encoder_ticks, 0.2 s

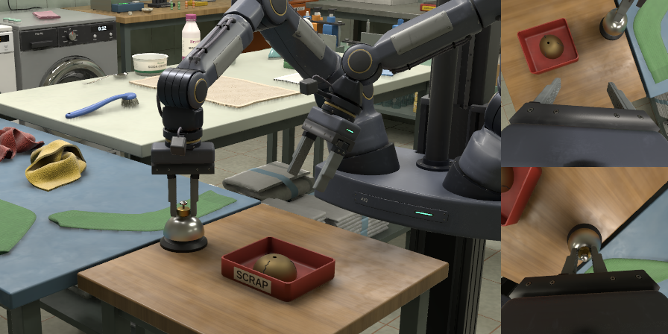R joints -2 50 -5 63 -18 68 148, 610 -234 68, 0 0 -100, 63 -78 0, 25. L joints -16 36 26 103 123 -40 44, 476 -54 131, 40 -24 -88, -52 -85 0, 90. Torso joints 449. Camera 1676 624 581, -79 -53 -30, -56 83 2
2020,2616,1996,2762,1845,2821,3726,25,1863,2462,2345,3224,3452,1597,2548,90,449

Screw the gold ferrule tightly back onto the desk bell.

2021,2616,1995,2762,1846,2822,3728,38,1863,2462,2345,3225,3452,1597,2548,90,449
